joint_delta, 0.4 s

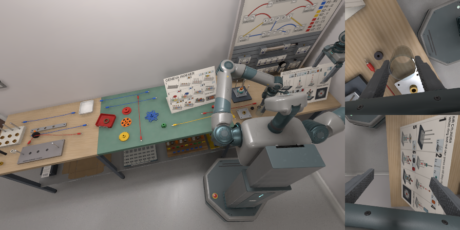R joints 141 65 -112 99 -65 111 -56, 487 -465 345, 0 0 -100, 100 1 0, 128. L joints 106 -6 -100 105 -77 75 4, 412 -158 92, 0 1 -100, -97 23 0, 57. Torso joints 604. Base. Camera -381 449 1192, 58 6 -82, -1 -100 -8

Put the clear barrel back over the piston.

R500500500501500499500500 L535562575423563603171494 B500500500
